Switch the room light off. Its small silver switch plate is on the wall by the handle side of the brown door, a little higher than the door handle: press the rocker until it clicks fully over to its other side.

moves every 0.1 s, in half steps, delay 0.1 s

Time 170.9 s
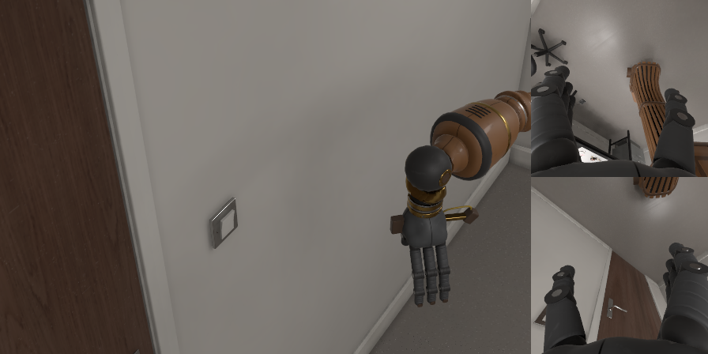C540 R556790533500600500520500402126t500425645i523574647m500574647r477574647e622740587 L573809339500600500480500598126t500576645i523426647m500426647r477426647e648710331

hold
Rt500507503i500496502m500496502r500496502
Rt500532510i500481507m500481507r500481507
Rt500566508i500458510m500458510r500458510
Rt500593493i500446508m500446508r500446508
Rt500593476i500450502m500450502r500450502
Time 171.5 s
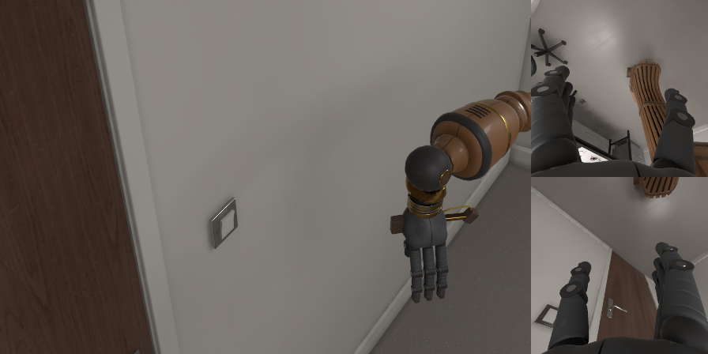C540 R556790533500600500520500402072t500460655i523550655m500550655r477550655e622740587 L573809339500600500480500598126t500576645i523426647m500426647r477426647e648710331

Ri500468499m500468499r500468499
Rt500532483i500490499m500490499r500490499
Rt500512493i500497499m500490499r500497499
Rt500506494i500496492m500477490r500496492
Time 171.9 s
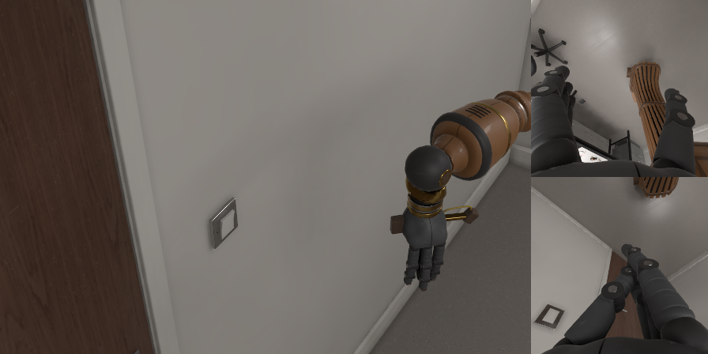C540 R556790533500600500520500402000t500520644i523512656m500531658r477512656e622740587 L573809339500600500480500598126t500576645i523426647m500426647r477426647e648710331

Rt500491500i500493475m500475474r500493475
Rt500485499i500499458m500482457r500499458
Rt500483500i500505464m500487459r500505464
Ri500509476m500487468r500509476
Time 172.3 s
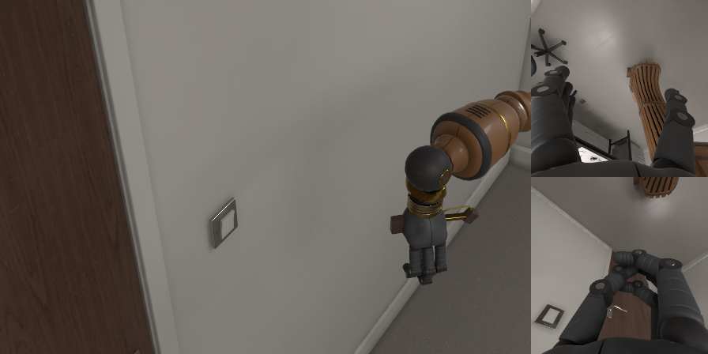C540 R556790533500600500520500402000t500513641i523503625m500525639r477503625e622740587 L573809339500600500480500598126t500576645i523426647m500426647r477426647e648710331

Rt500494499i500504490m500495481r500504490
Rt500494500i500503496m500500493r500503496
Rt500499498
R490502507504498504500t500496502m500499498
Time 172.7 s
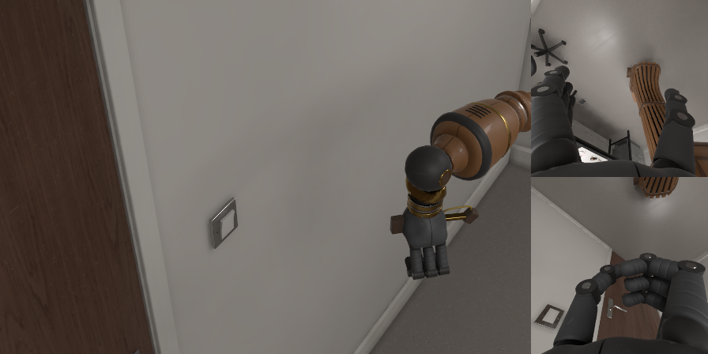C540 R556790533500600500520500402000t500502643i523510609m500513610r477510609e622740587 L573809339500600500480500598126t500576645i523426647m500426647r477426647e648710331

R473508517511498509500
R454514527516496515500m500499499
R438518536522494521500t500500501
R431520540525494523500m500499499
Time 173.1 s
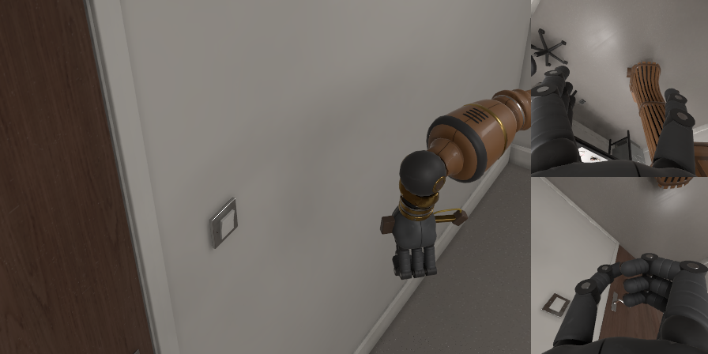C540 R548792537492599509522511403000t500499644i523511609m500512609r477511609e621737585 L573809339500600500480500598126t500576645i523426647m500426647r477426647e647710331

R429520541527494524500m500499499
R429520541527494524500
R429520541526492525500
R429520541526492525500
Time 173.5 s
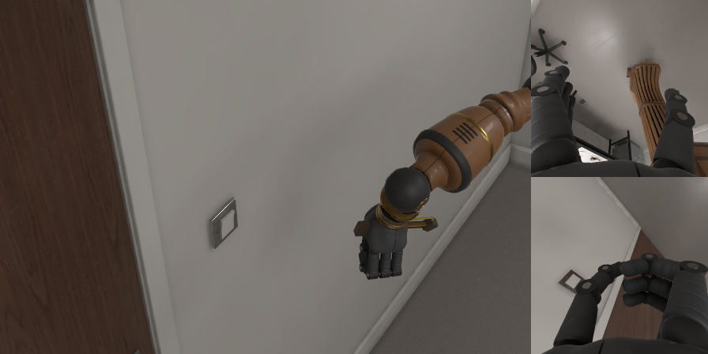C540 R532797547475593528522533408000t500500645i523511609m500512608r477511609e616732582 L572809339500600500480500598126t500576645i523426647m500426647r477426647e647710331

R429522541526494525500
R429522541526494525500
R429522541526492525500
R429522541526492525500
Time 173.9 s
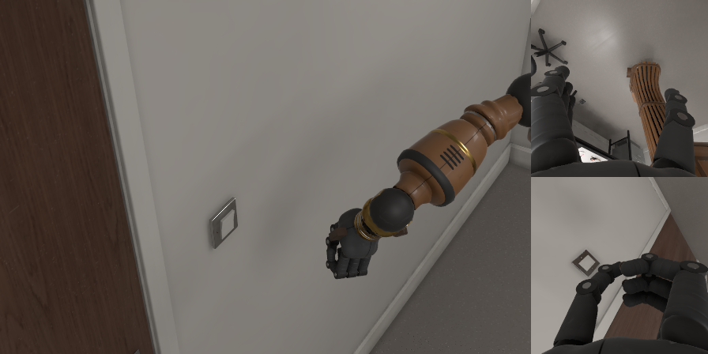C540 R516801556458580543519554418000t500500645i523511609m500512608r477511609e609733580 L572809339500600500480500598126t500576645i523426647m500426647r477426647e647710331

R429522541526494525500
R428520543526494525500
R428522543526492525500
R428522543526492525500
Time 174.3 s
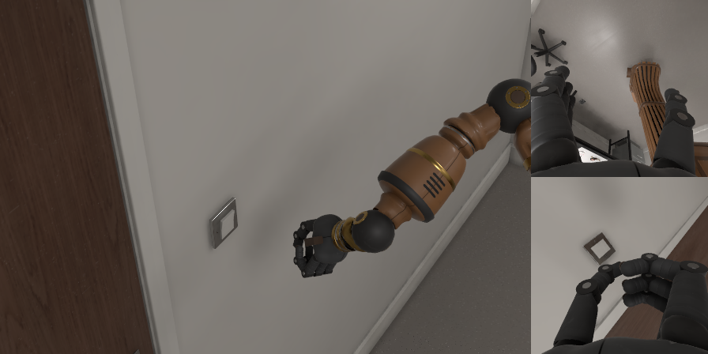C540 R500806566443562554512571431000t500500645i523511609m500512608r477511609e600734577 L572809339500600500480500598126t500576645i523426647m500426647r477426647e648710331

R429524541526492525500
R438520539523494522500
R448516532519496518500
R467510520512496513500
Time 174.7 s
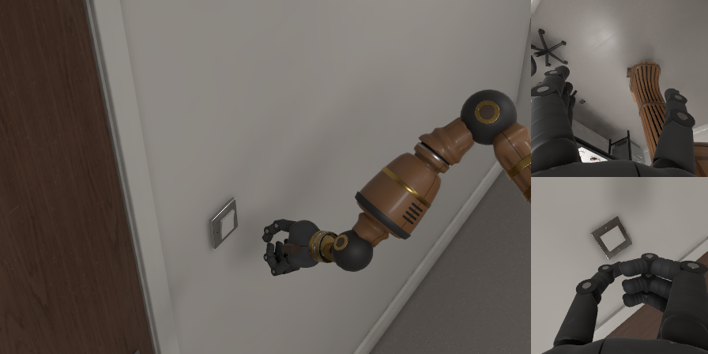C540 R485810575432541560502584446000t500500645i523511609m500512608r477511609e588735571 L572809339500600500480500598126t500576645i523426647m500426647r477426647e648710331

R488504508
R500498503
hold
hold
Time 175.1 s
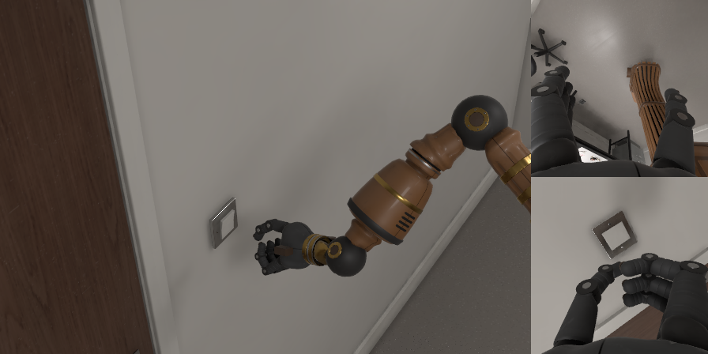C540 R482811577429536561499586449000t500500645i523511609m500512608r477511609e584736569 L572809339500600500480500598126t500576645i523426647m500426647r477426647e647710331

hold
R486512526
R473522553
R462526568
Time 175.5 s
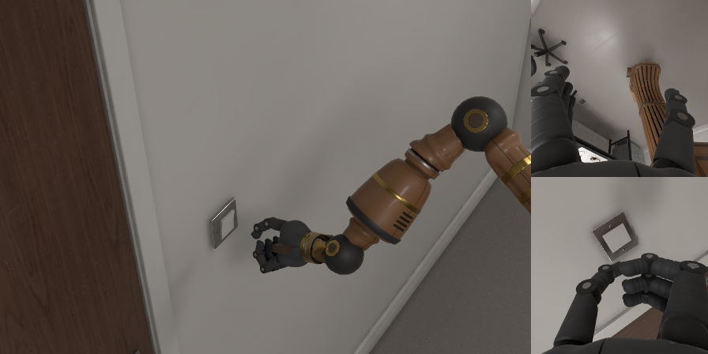C540 R480813580429536561499586449000t500500645i523511609m500512608r477511609e584737570 L572810339500600500480500598126t500576645i523426647m500426647r477426647e647710331

R455522566
R460514548
R469504529
R475498518
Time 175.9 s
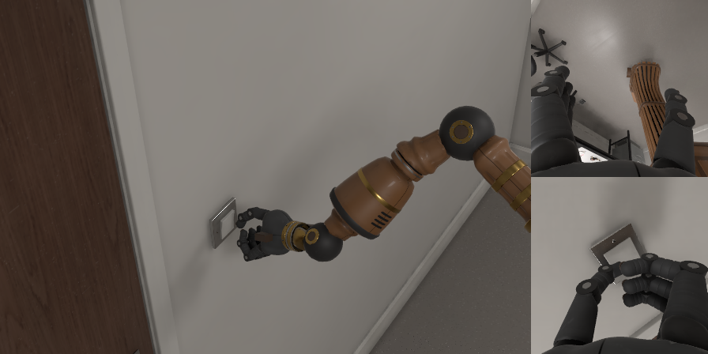C540 R471817593429536561499586449000t500500645i523511609m500512608r477511609e579742568 L572809340500600500480500598126t500576645i523426647m500426647r477426647e647710331

R480496513
R484500512
R488500511 L501498501
hold
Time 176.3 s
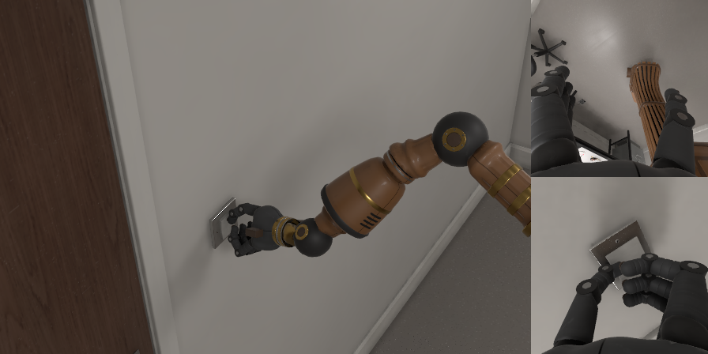C540 R467817596429536561499586449000t500500645i523511609m500512608r477511609e575742565 L573809339500600500480500598126t500576645i523426647m500426647r477426647e647710331

hold
Rt500499501
Rt500499502
R501500499
R517500489t500498502
R539500474
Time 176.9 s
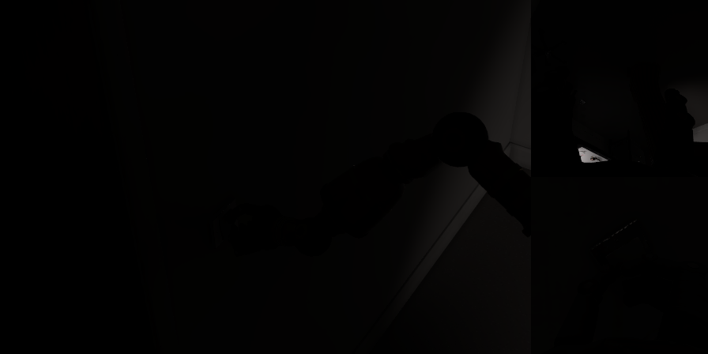C540 R467817595429536561499586449000t500500645i523511609m500512608r477511609e575742565 L573809339500600500480500598126t500576645i523426647m500426647r477426647e648710331

R564500457
R578498449t500500499
R571498453
R552500465
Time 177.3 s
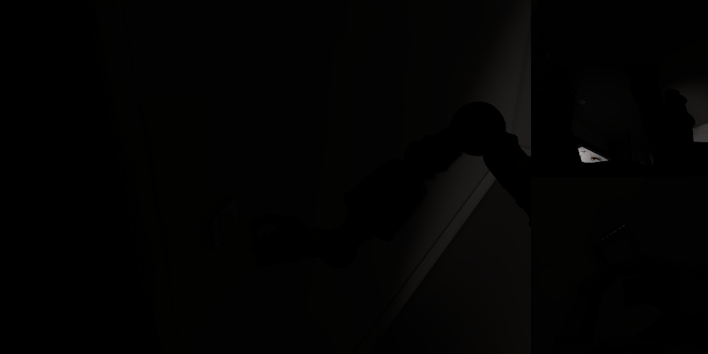C540 R481817586429536561500586449000t500500645i523511609m500512608r477511609e585743574 L573809339500600500481500598126t500576645i523426647m500426647r477426647e647710331

R525500482
R506502495
hold
hold
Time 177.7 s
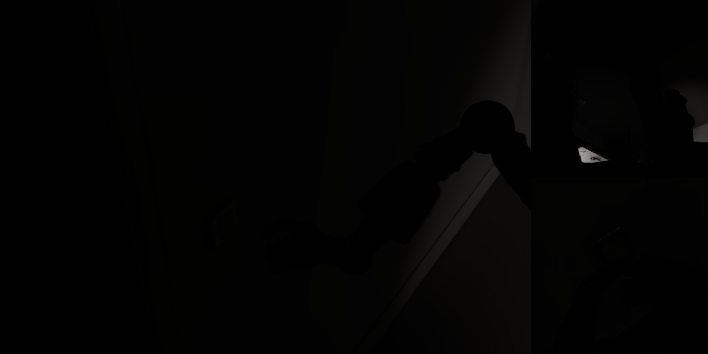C540 R486817583429536561499586449000t500500645i523511609m500512608r477511609e590746578 L572809339500600500480500598126t500576645i523426647m500426647r477426647e648710331

hold
hold
R501498501
R501498501
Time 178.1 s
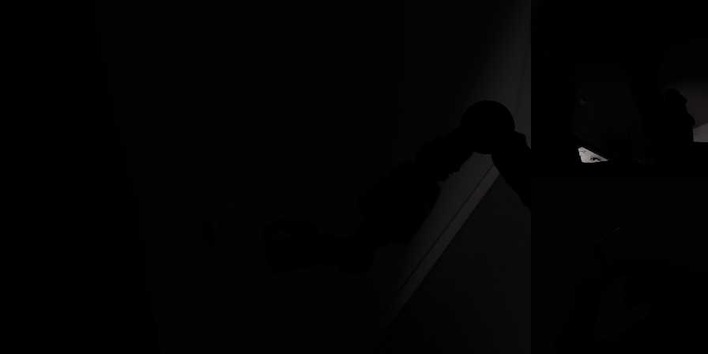C540 R486817583429536561499586449000t500500645i523511609m500512608r477511609e590746578 L573809339500600500480500598126t500576645i523426647m500426647r477426647e648710331

hold
hold
hold
hold
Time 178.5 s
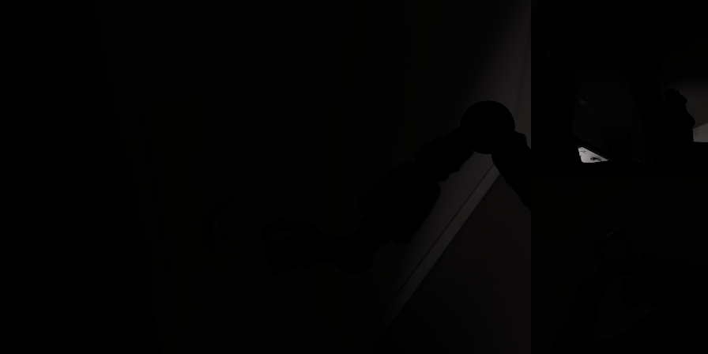C540 R486817583429536561499586449000t500500645i523511609m500512608r477511609e590746579 L572809339500600500480500598126t500576645i523426647m500426647r477426647e648710331

hold
hold
hold
hold
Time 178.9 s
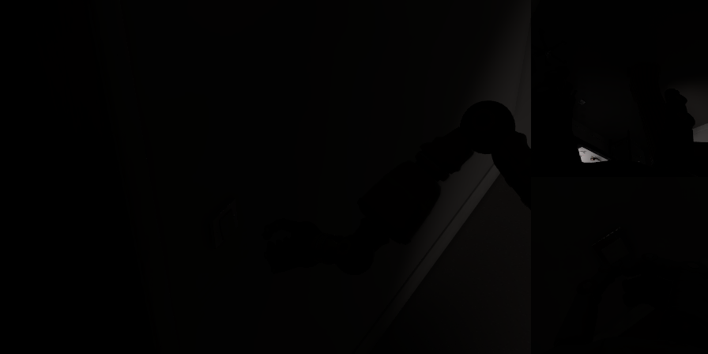C540 R486817583429536561499586449000t500500645i523511609m500512608r477511609e590746579 L573809339500600500480500598126t500576645i523426647m500426647r477426647e648710331

hold
hold
hold
hold
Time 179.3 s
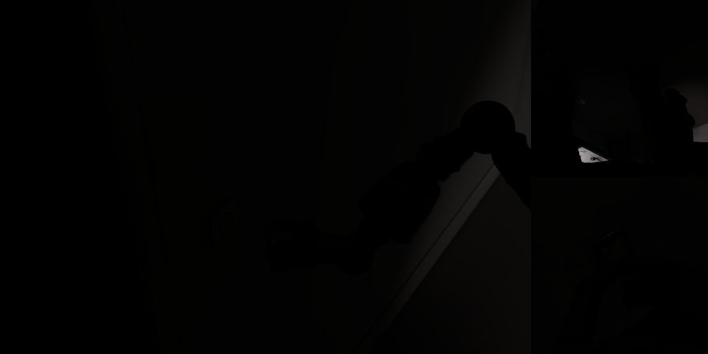C540 R486817583429536561499586449000t500500645i523511609m500512608r477511609e590746579 L572809339500600500480500598126t500576645i523426647m500426647r477426647e648710331

done
